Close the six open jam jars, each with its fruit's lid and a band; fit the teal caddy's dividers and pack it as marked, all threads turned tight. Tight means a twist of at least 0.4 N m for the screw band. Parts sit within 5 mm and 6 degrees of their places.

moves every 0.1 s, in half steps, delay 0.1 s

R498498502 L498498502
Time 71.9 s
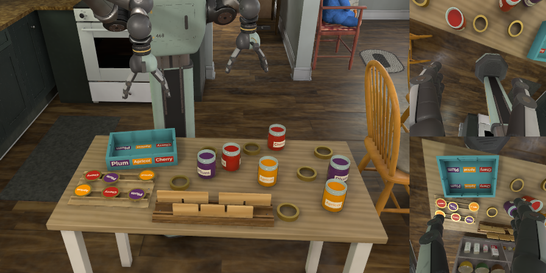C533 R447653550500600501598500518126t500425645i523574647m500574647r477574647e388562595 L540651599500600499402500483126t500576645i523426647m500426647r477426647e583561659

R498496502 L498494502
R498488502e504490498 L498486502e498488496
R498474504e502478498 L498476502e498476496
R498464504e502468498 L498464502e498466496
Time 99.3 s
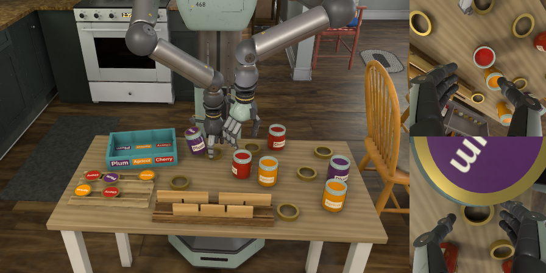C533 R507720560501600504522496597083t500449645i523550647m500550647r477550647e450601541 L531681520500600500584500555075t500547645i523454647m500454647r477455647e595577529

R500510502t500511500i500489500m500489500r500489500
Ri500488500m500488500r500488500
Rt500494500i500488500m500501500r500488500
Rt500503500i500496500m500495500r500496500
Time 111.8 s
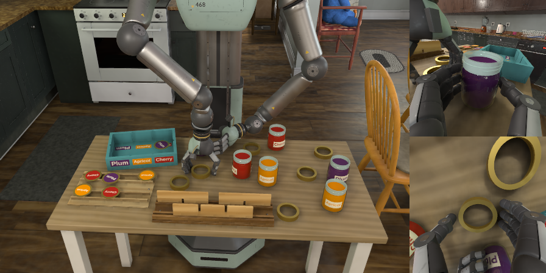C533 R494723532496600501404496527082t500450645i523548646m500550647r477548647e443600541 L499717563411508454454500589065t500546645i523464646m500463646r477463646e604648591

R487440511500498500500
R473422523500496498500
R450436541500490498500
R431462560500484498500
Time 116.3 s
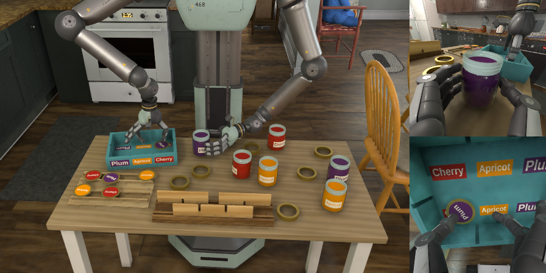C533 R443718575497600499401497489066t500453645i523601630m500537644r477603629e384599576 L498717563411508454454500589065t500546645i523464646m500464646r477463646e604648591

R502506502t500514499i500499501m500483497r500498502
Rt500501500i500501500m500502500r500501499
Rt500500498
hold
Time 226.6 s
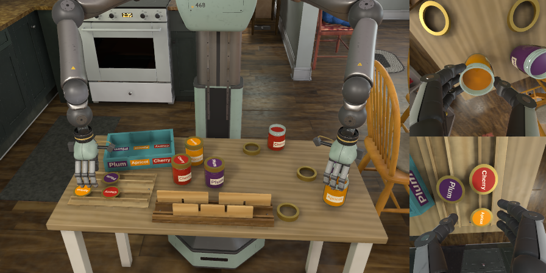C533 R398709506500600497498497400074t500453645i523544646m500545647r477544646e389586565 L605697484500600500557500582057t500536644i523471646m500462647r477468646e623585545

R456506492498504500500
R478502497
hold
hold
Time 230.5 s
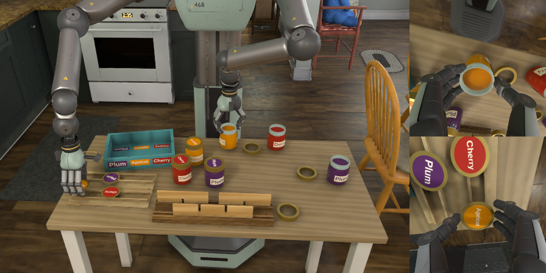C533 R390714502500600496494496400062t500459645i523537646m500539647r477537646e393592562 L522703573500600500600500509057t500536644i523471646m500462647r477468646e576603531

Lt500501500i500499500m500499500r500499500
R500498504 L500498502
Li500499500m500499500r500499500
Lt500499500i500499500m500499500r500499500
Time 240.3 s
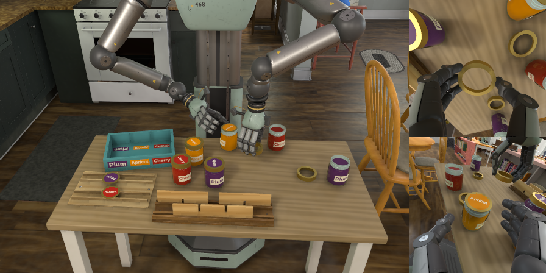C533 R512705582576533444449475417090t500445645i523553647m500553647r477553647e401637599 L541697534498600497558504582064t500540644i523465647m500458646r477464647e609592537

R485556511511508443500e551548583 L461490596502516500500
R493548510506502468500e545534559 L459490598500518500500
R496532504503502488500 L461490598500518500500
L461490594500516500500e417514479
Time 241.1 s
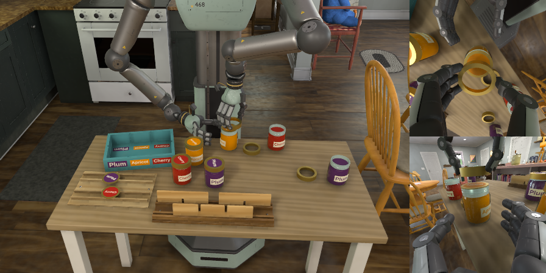C533 R509716584580509441441500420090t500445645i523553647m500553647r477553647e410647618 L525694570498600497574503567064t500540644i523465647m500458646r477464647e582597530

hold
hold
hold
L500498502
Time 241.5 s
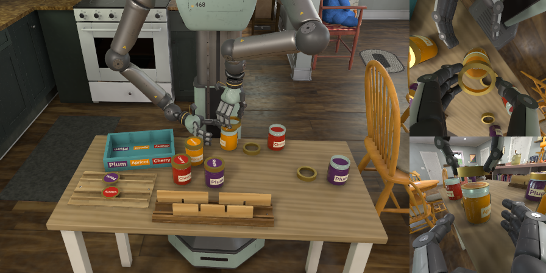C533 R509716584580509441441500420090t500445645i523553647m500553647r477553647e410647618 L525694571498600498575503567064t500540644i523465647m500458646r477464647e581598530

R502500502
R508500498
R516500493
R529502486
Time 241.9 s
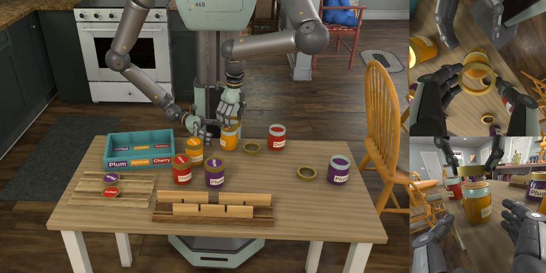C533 R510716583580509441441500420090t500445645i523553647m500553647r477553647e411647618 L525694571498600498575503567064t500540644i523465647m500458646r477464647e581598530

R537504478
R541502474 Lt500463489r500521495
R539502474
R531502482
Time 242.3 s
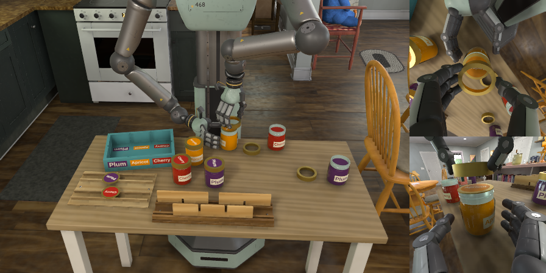C533 R518717578580509441441500420090t500445645i523553647m500553647r477553647e415649616 L525694571498600498575503567064t500540644i523465647m500458646r477464647e581598530

R519502489t500504500i500498500m500499500r500498500
R512500495t500507500i500495500m500495500r500495500 L500500502498500500500
R510500497t500510500i500491500m500492500r500491500
R506500498t500510500i500489500m500490500r500489500
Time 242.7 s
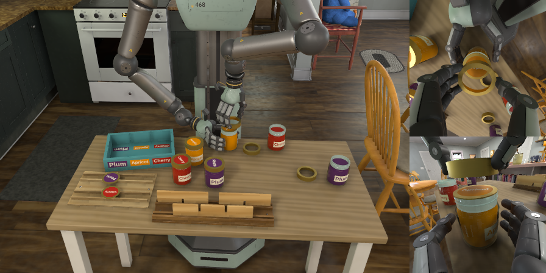C533 R522718575580509441441500420083t500449645i523550647m500551647r477550646e419651614 L525694571498600498575503567064t500540644i523465647m500458646r477464647e580598530

Ri500489500m500489500r500488500
Rt500505500i500488500m500488500r500488500
Rt500500501i500501500m500488500r500501500
Rt500502500i500499500m500499500r500498500
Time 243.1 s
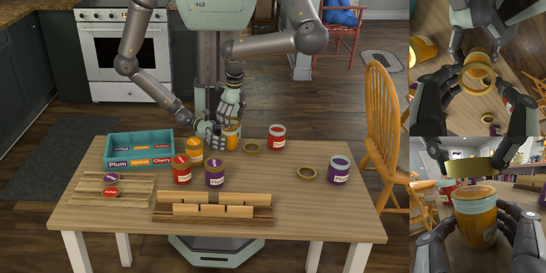C533 R522718575580509441441500420067t500455645i523539647m500540647r477540647e419651614 L525694571498600498575503567064t500540644i523465647m500458646r477464647e580598530

Rt500519498i500492499m500494499r500492499
Rt500534492i500482497m500487497r500482497
Rt500535491i500482497m500483497r500482497
Rt500538489i500477496m500479496r500477496
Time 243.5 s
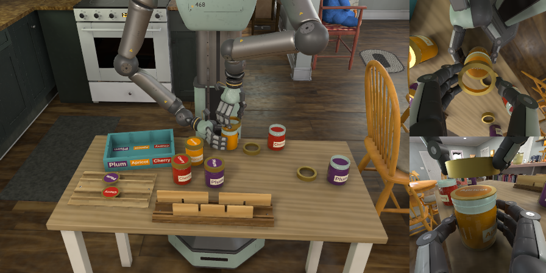C533 R523718575580509441441500420065t500457645i523539646m500539647r477539646e419651614 L525694571498600497575503567064t500540644i523465647m500458646r477464647e580598530

Rm500478496 L500498502
L500500504
Rr500477496 L496508508
L491518514
L491524514
L495528510
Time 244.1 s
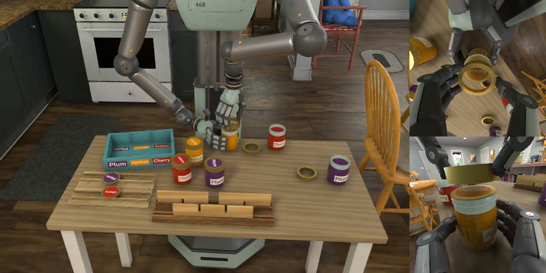C533 R523718575580509441441500420064t500457645i523538646m500539647r477539646e419651614 L524696572498600498574503567064t500540644i523465647m500458646r477464647e579600531

L498524506500500502500
L500516504
L502508502
hold
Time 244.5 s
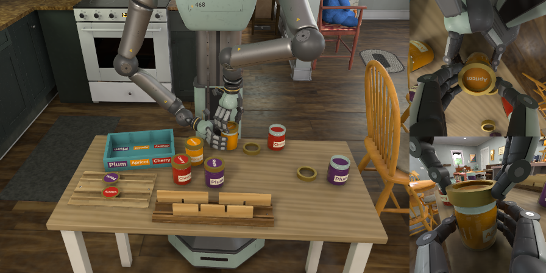C533 R523718575580509441441500420064t500457645i523538646m500539647r477539646e419651614 L523701573497600498574504567064t500540644i523465647m500458646r477464646e579604532

hold
hold
L504502500500524500500
L504502500500552500500e496482494
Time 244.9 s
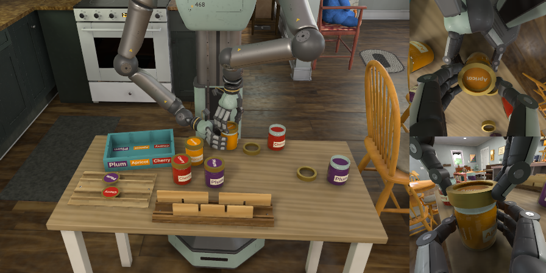C533 R522718575580509441441500420064t500457645i523538646m500539647r477539646e419651614 L523701574497600497574504567064t500540644i523465647m500458646r477465646e579604532

L504502500500578498500
L504502500500598498500
L504502500500606500500
L502502500500606500500e491474489
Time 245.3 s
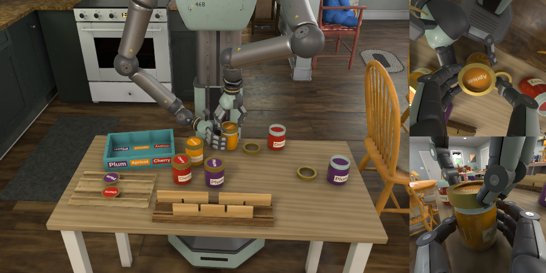C533 R523718575580509441441500420064t500457645i523538646m500539647r477539646e419651614 L523701573496600499598504519064t500540644i523465646m500458646r477465646e578600531

L502502500502608500500
L500502502502608498500e479472489
L500502502500606500500
L500502502500608500500
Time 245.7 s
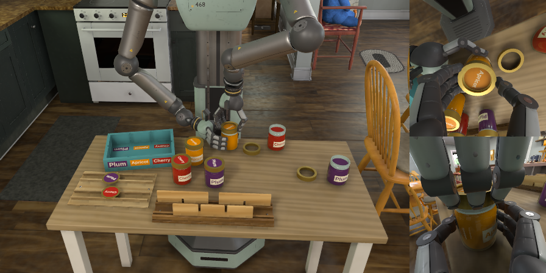C533 R523718575580509441440500420064t500457645i523538646m500539647r477539646e419651614 L523701573497600502582504443064t500540644i523465646m500458646r477465646e575595529

L502502504500608500500e484494499
L502502504500608500500
L502502504500608498500e476492497
L502502504500608498500e484504501
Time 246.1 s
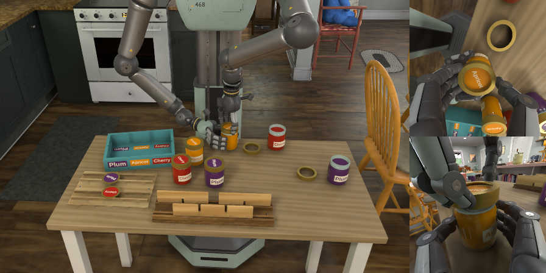C533 R522718575580509441440500420064t500457645i523538646m500539647r477539646e419651614 L523702573499600504517504401064t500540644i523465646m500458646r477465646e571592528

L502502504500608500500
L504502506500608500500
L504502506500608500500e484502501
L504502506500608498500
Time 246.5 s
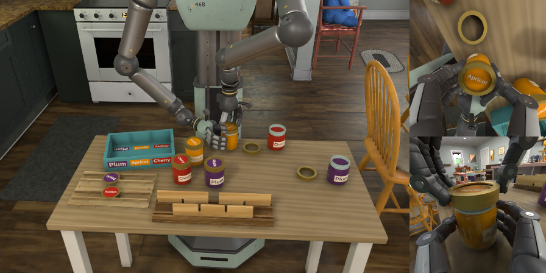C533 R522718575580509441440500420064t500457645i523538646m500539647r477539646e419651614 L522702573502600503441503419064t500540644i523465646m500458646r477465646e566590527

L504502504500608498500e486504501
L504502504500608500500e492504502
L506502506502606500500e492502502
L506502506500606498500e496510502
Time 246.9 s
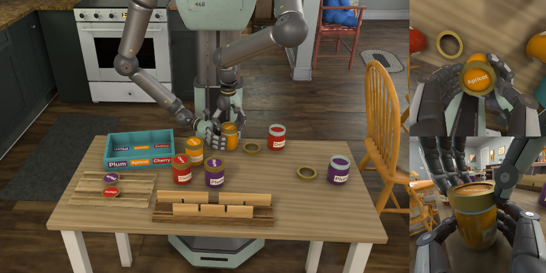C533 R522718575580509441440500420064t500457645i523538646m500539647r477539646e419651614 L522702573503600500401503487064t500540644i523465646m500458646r477465646e563591528

L506502504500608500500
L508502504500608500500e504506502
L508502504500608500500e506506502
L508502504500606498500t500471494i500515498m500518498r500515497e516514501
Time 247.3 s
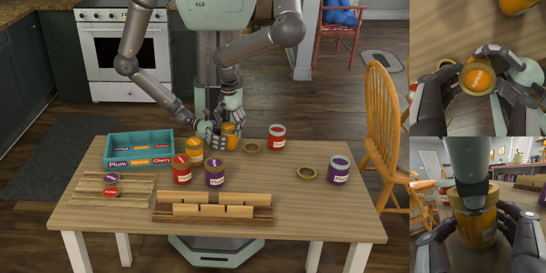C533 R522718575580509441440500420064t500457645i523538646m500539647r477539646e419651614 L522702573502600497421504561064t500540644i523465646m500458646r477465646e562592528

L508502502500588498500t500490499i500505500m500506500r500505500e514510501
L508502502500566500500t500501500i500499500m500499500r500499500
L506500502500538500500
L506498502r500499500
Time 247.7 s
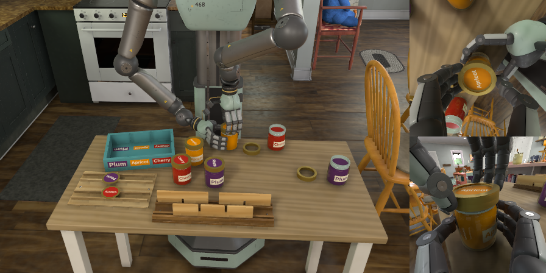C533 R522718575580509441440500420064t500457645i523538646m500539647r477539646e419651614 L522702573501600496474504596066t500541645i523464647m500457646r477464647e564593528

Lt500500499i500500499m500499500r500499500
L504498502500496500500t500502500i500498500m500497500r500497500
L502498502500476500500t500506500i500492500m500493500r500491500
L500498502500452500500t500509500i500488500m500493500r500490500
